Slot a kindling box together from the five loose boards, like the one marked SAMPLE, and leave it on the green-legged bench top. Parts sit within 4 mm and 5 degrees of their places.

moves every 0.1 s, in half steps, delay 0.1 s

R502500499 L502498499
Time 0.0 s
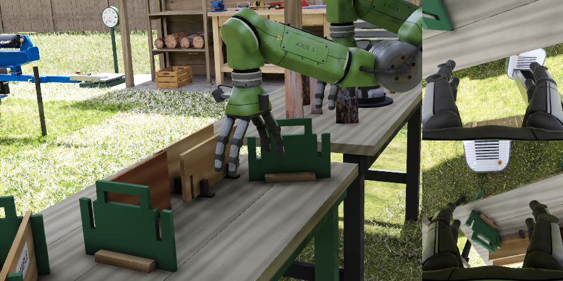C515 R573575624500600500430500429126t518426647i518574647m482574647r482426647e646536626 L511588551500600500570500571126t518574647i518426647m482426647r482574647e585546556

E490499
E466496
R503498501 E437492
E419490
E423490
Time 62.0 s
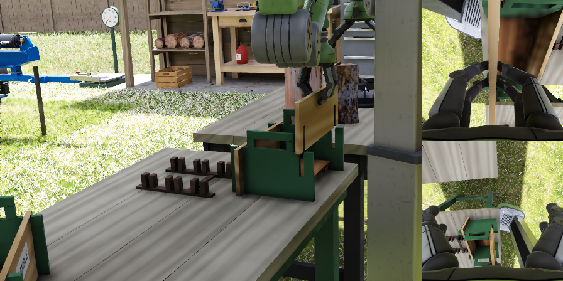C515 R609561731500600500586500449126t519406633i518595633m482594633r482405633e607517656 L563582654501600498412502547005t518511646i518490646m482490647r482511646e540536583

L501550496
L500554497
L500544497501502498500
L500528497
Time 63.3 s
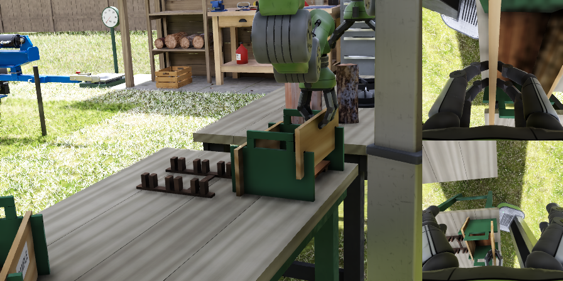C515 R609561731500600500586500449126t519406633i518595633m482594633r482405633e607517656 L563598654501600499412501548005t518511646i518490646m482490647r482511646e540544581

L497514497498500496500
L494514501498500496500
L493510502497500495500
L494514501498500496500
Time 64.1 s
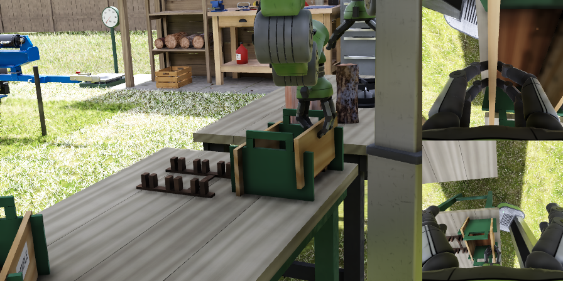C515 R609561730500600500586500449126t519406633i518595633m482594633r482405633e607517656 L562604655505600496412506548005t518511646i518490646m482490647r482511646e539546582

L500518497
L501522496503500503500
L504524495503500505500
L504524495503500505500
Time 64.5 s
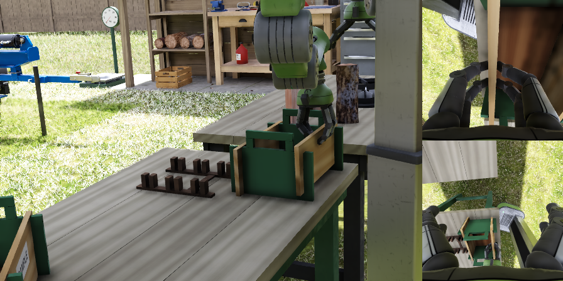C515 R609561731500600500586500449126t519406633i518595633m482594633r482405633e607517656 L562609655504600497412505548005t518511646i518490646m482490647r482511646e539548582

L503518497502500504500
L503514497
L503510497
L501506496
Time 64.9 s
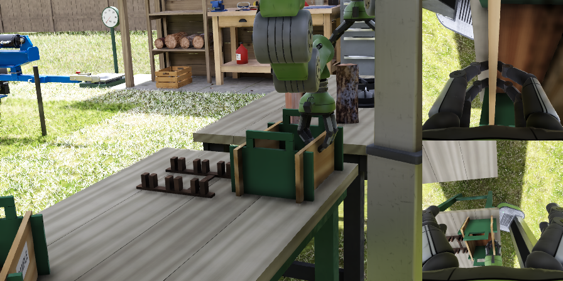C515 R609561731500600500586500449126t519406633i518595633m482594633r482405633e607517656 L563614654501600498412502548005t518511646i518490646m482490646r482511646e540550581

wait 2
L498510496t500477487i500534478m500535478r500468480
Lt500492497i500513495m500513495r500488495
L499510494t500501500i500500501m500500501r500500501
Lt500501500i500499500m500499500r500501500
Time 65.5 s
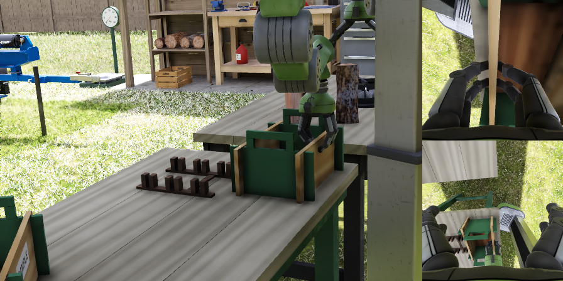C515 R609561730500600500586500449126t519406633i518595633m482594633r482405633e607517656 L563614655501600499412502548006t518511646i518490646m482490647r482512646e540550582

Lt500501500i500498500m500498500r500501500
L498502496t500501499i500498499m500498499r500501499
L498478496t500505499i500494499m500493499r500505499
L499452494t500512500i500488500m500487500r500512500
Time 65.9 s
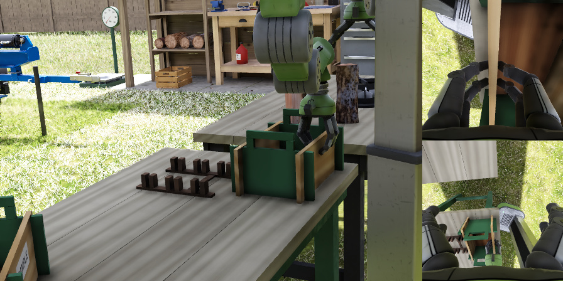C515 R609561731500600500586500449126t519406633i518595633m482594633r482405633e607517656 L563615654501600498412502548011t518514647i518487647m482487647r482514646e540550581

L501424496t500516500i500484500m500484500r500516500
L500404497t500517500i500482500m500483500r500518500
L500394500t500517500i500482500m500482500r500518500
L500396497t500517500i500482500m500482500r500518500
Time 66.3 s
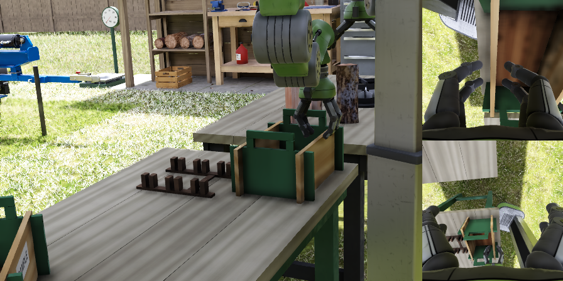C515 R609561730500600500586500449126t519406633i518595633m482594633r482405633e607517656 L563601654501600499412502548042t518530646i518472647m482472647r482529646e540545581

L500408497t500517500i500482500m500481500r500519500
L500424497t500512500i500486500m500486500r500513500
L500446497
L500464497500500500500
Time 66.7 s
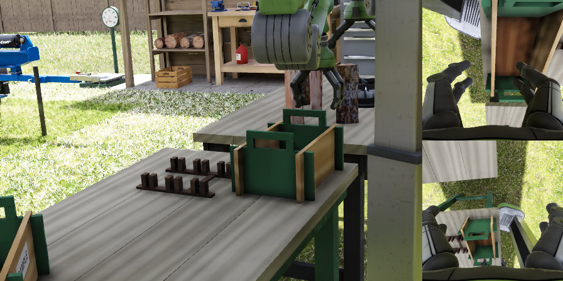C515 R609561731500600500586500449126t519406633i518595633m482594633r482405633e607517656 L563581654501600499412502548086t518552646i518449647m482449647r482551646e540535583

L500482497
hold
hold
L500518497t500495500i500502500m500501500r500497500
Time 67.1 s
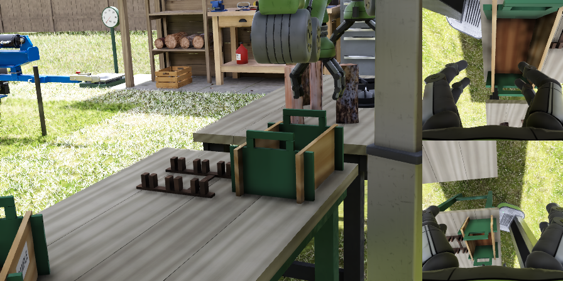C515 R609561731500600500586500449126t519406633i518595633m482594633r482405633e607517656 L563577654501600499412501548089t518553646i518447647m482447647r482553646e540534583

L500540497t500489500i500508500m500507500r500491500
L498566499502500501500t500487500i500512500m500511500r500487500
L498578499i500512500m500511500r500487500
L497576497502498501500i500512500m500511500r500488500
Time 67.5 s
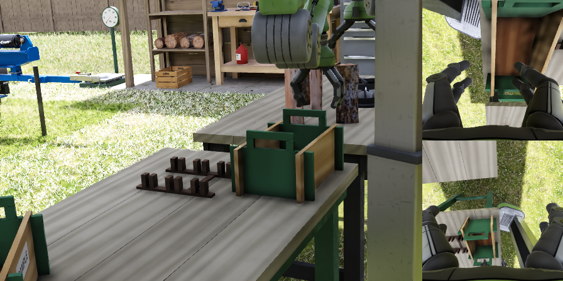C515 R609561731500600500586500449126t519406633i518595633m482594633r482405633e607517656 L563588654500600499412501548069t518541646i518456647m482455647r482543646e540540582

L498564499t500498500i500512500m500511500r500488500
L498546499t500494500i500512500m500512500r500488500
L500530497502500501500t500489500i500511500m500512500r500490500
Lt500488500i500506500m500506500r500495500
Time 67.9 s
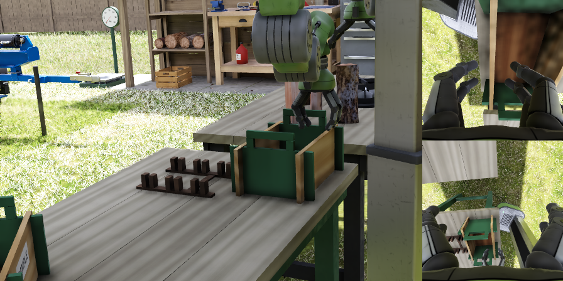C515 R609561731500600500586500449126t519406633i518595633m482594633r482405633e607517656 L562599655500600499412501547053t518537647i518468647m482466647r482531646e540544582

L501504496t500495500i500504500m500506500r500497500
Lt500495500
Lt500496499i500508498m500509498r500492499
Lt500498500i500501500m500501500r500499500
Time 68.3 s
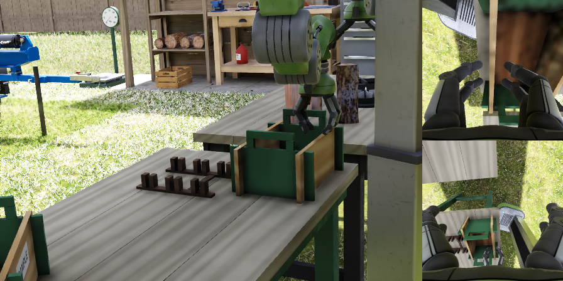C515 R609561731500600500586500449126t519406633i518595633m482594633r482405633e607517656 L562601655499600499412500547035t518526647i518475647m482475647r482525646e540545581

Lm500499500r500501500
L500500497t500499501i500501501m500502501r500499501
L500514497t500496500i500505500m500505500r500496500
L500532497503500500500t500495500
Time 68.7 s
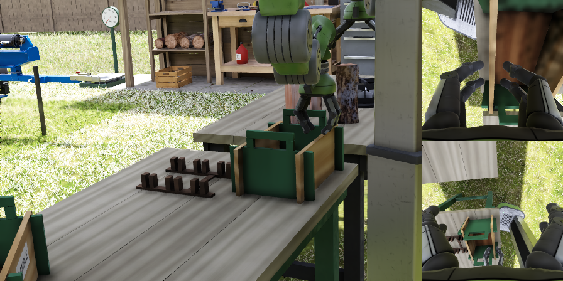C515 R609561731500600500586500449126t519406633i518595633m482594633r482405633e607517656 L562601655499600499412500547032t518525647i518477647m482477647r482523646e540545581

L500544497t500495500i500505500m500506500r500495500
L500546497t500495500i500505500m500506500r500495500
L500538497t500495500i500505500m500506500
L500526497t500495500i500505500m500506500r500495500
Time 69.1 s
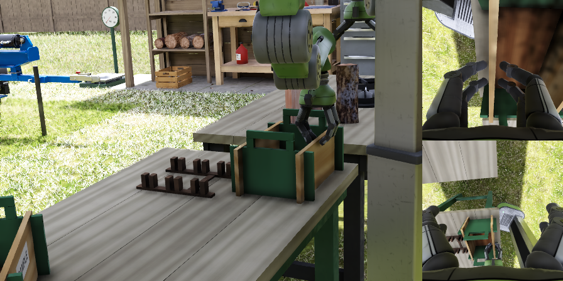C515 R609561731500600500586500449126t519406633i518595633m482594633r482405633e607517656 L562610655499600500412500547019t518518647i518483647m482484647r482517647e540548581

L500512497t500495500i500505500m500506500r500495500
Lt500495500i500505500m500501500r500495500
Lt500495500i500501500m500500499r500498500
Lt500494497i500510496m500512495r500490496
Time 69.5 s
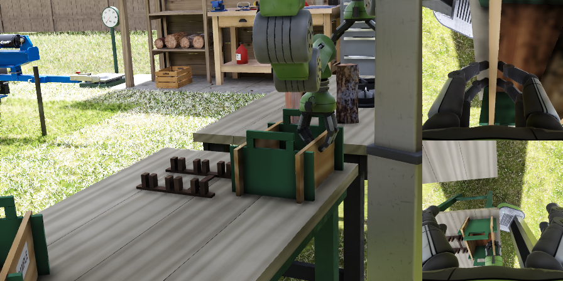C515 R609561731500600500586500449126t519406633i518595633m482594633r482405633e607517656 L563613655500600500412499547009t518513647i518487647m482487648r482513647e540549581

Lt500483491i500527485m500530484r500474486
Lt500473483i500541472m500542472r500461474
Lt500471481i500542469m500544468r500459470
Li500541470m500543469
Lr500460471
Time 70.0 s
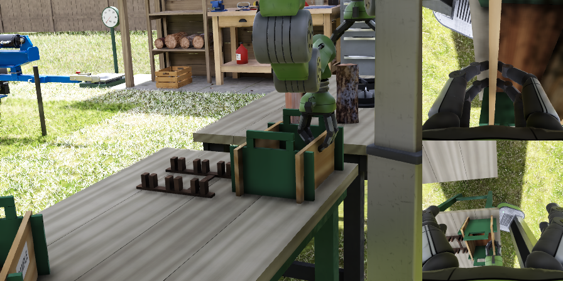C515 R609561731500600500586500449126t519406633i518595633m482594633r482405633e607517656 L563613655500600500412500547005t518511646i518489646m482490646r482511646e540549580

Lt500472482
L498496499
hold
hold
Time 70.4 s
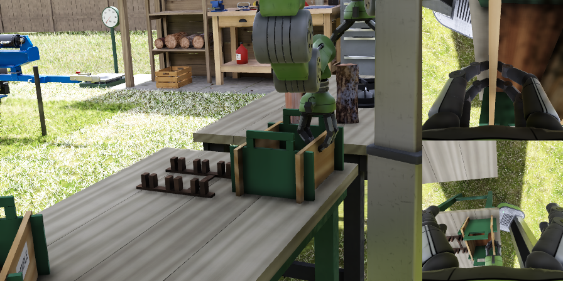C515 R609561731500600500586500449126t519406633i518595633m482594633r482405633e607517656 L562613655500600500412500547005t518510646i518489646m482489646r482511646e540549580

L498496496
hold
L497498495
L497498495
L497498495500500500500
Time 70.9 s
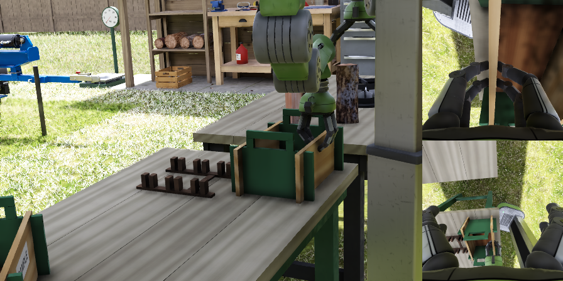C515 R609561731500600500586500449126t519406633i518595633m482594633r482405633e607517656 L562613654500600500412500547005t518510646i518489646m482489646r482511646e540549580

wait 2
L500496497
Lt500478488i500533480m500534479r500468481
L500498497t500492497i500512495m500513495r500488495
Lt500501500i500499500m500500501r500501500
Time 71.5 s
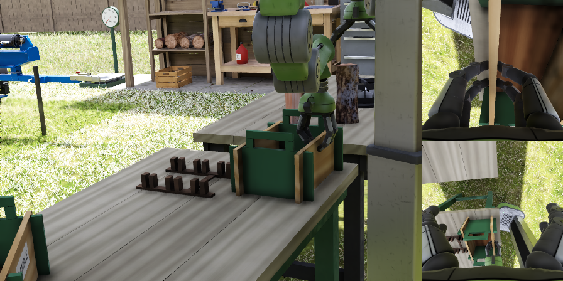C515 R609561731500600500586500449126t519406633i518595633m482594633r482405633e607517656 L562613654500600500412500547005t518511646i518489646m482489646r482511646e539549580

Lt500501500m500499500
L500500497t500501499i500499499m500499499r500501499
Lt500501499i500499499m500498499r500501499
L500496497t500505500i500494500m500493500r500505500
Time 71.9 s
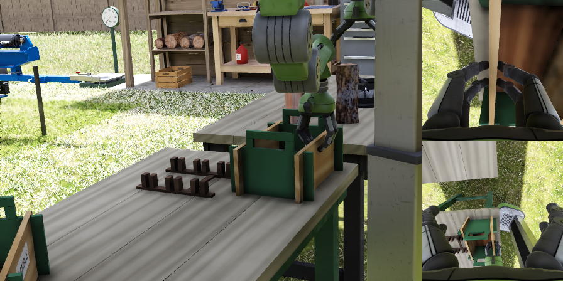C515 R609561731500600500586500449126t519406633i518595633m482594633r482405633e607517656 L562613654500600500412500547010t518513646i518487646m482487647r482513646e540549580

L500476497t500513500i500487500m500486499r500512500
L500454497t500517501i500484501m500484500r500516501
L500424497t500518501i500482501m500483500r500518501
L501404496t500517500i500482500m500483500r500518500
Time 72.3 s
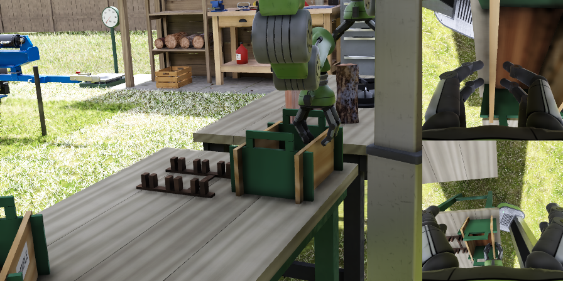C515 R609561731500600500586500449126t519406633i518595633m482594633r482405633e607517656 L562604654500600500412500547043t518531647i518471647m482471647r482529647e539547580

L500394497t500512500i500486500m500486500r500514500
L500396497r500509500
L500408497e504458514
L500426497e506468515
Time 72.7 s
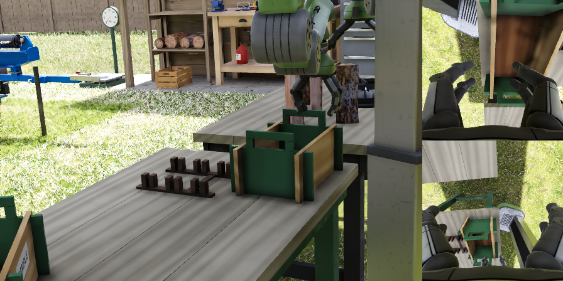C515 R609561731500600500586500449126t519406633i518595633m482594633r482405633e607517656 L562585654500600501412499547068t518542647i518458647m482458647r482542647e540540581

Re500508503 L500446497e504474511
L500464497
L500482497
hold
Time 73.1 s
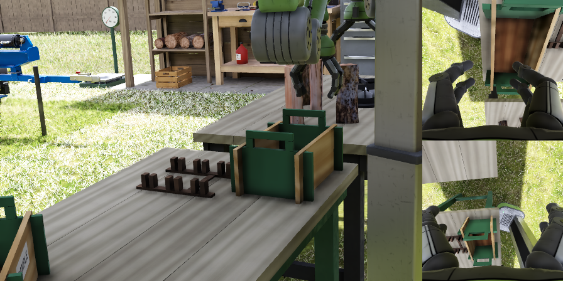C515 R609561731500600500586500449126t519406633i518595633m482594633r482405633e607518656 L562576654500600500412500547069t518543647i518458647m482457647r482542647e540534582

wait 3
L500500497
L500502497
hold
hold
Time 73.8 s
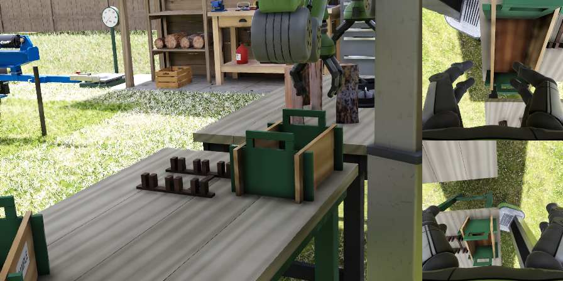C515 R609561731500600500586500449126t519406633i518595633m482594633r482405633e607518656 L562576654500600500412500547069t518543647i518458647m482457647r482542647e540534583

L501498496
hold
hold
hold
hold
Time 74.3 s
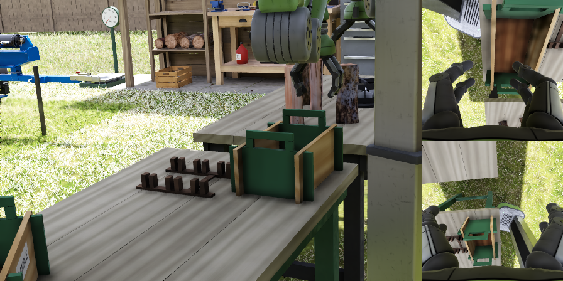C515 R609561731500600500586500449126t519406633i518595633m482594633r482405633e607518656 L562576654500600500412500547069t518543647i518458647m482457647r482542647e540534583

hold
hold
hold
hold
